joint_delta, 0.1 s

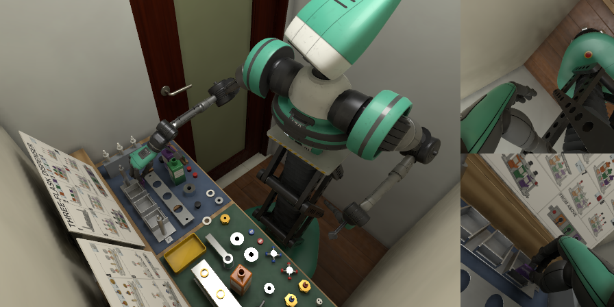R joints 0 44 -2 108 21 -54 18, 508 -385 949, 22 -17 -96, 97 -1 22, 0, tips 15 40 124, 24 53 125, 6 53 125, -10 43 56, -22 42 51. L joints -57 16 9 135 -149 103 -89, 26 209 834, -37 -74 -56, 25 -66 71, 96, tips 15 12 123, 21 -106 124, 4 -106 125, -13 -107 122, -28 -104 102. Torso joints 368. Base. Camera 716 332 1846, -45 -47 -76, -72 70 0

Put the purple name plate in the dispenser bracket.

R505508492492518503483500t502520492i498492497m500490495r500500500l501499501 B500500500
